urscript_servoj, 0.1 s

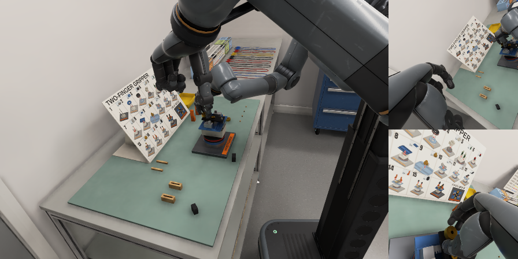R joints 10 13 -40 106 -24 -110 90, 487 -147 161, 2 -3 -100, 56 -83 4, 28, tips 16 24 124, 26 69 125, 6 69 124, -13 41 62. L joints 13 75 17 122 99 -87 -7, 483 317 463, 0 -1 -100, -70 71 0, 32, tips 17 -13 109, 27 -79 110, 6 -44 75, -13 -40 67. Torso joints 836. Base. Camera 425 713 660, 11 -83 -55, -99 -7 -9
servoj([0.1832, 0.2201, -0.7048, 1.8537, -0.4174, -1.9186, 1.5730]) # right
rq_move(180) # right
set_thumb([0.016, 0.024, 0.124]) # right
set_index([0.026, 0.069, 0.125]) # right
set_middle([0.006, 0.069, 0.124]) # right
set_ring([-0.013, 0.041, 0.062]) # right
servoj([0.2352, 1.3020, 0.3044, 2.1297, 1.7289, -1.5145, -0.1303]) # left
rq_move(171) # left
set_thumb([0.017, -0.013, 0.109]) # left
set_index([0.027, -0.079, 0.110]) # left
set_middle([0.006, -0.044, 0.075]) # left
set_ring([-0.013, -0.040, 0.067]) # left
set_torso([0.836])
set_base([0.000, 0.000, 0.0000])

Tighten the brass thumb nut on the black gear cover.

servoj([0.1701, 0.2817, -0.7258, 1.9061, -0.3767, -1.8608, 1.5148]) # right
rq_move(183) # right
set_thumb([0.016, 0.025, 0.124]) # right
set_index([0.025, 0.069, 0.125]) # right
set_middle([0.006, 0.069, 0.125]) # right
set_ring([-0.013, 0.040, 0.066]) # right
servoj([0.2333, 1.3013, 0.3045, 2.1338, 1.7271, -1.5131, -0.1281]) # left
set_torso([0.837])
set_base([0.000, 0.000, -0.0004])
